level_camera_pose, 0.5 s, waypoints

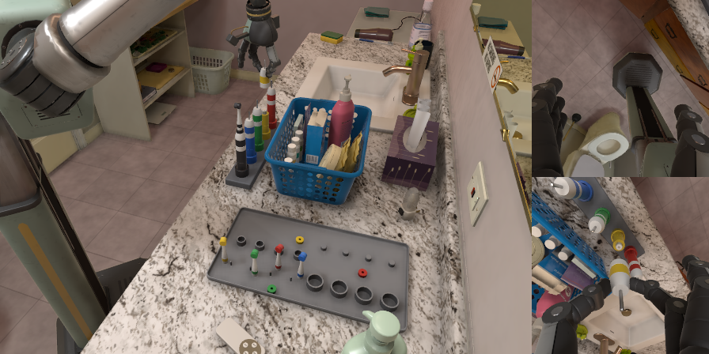R -4 428 962, 8 99 12, -64 -4 77, 16, tips 0 -18 144, 23 78 145, 0 16 145, -23 88 140. L -348 325 1086, 0 100 0, 42 0 -91, 126, tips 0 76 145, 23 -74 147, 0 -74 147, -23 -74 147. Base. Camera 670, 0 64 77, 100 0 0
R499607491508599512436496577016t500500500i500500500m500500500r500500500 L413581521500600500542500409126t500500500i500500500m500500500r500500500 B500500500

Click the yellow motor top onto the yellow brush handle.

R498624492508599513434495575001t500528485m500460474
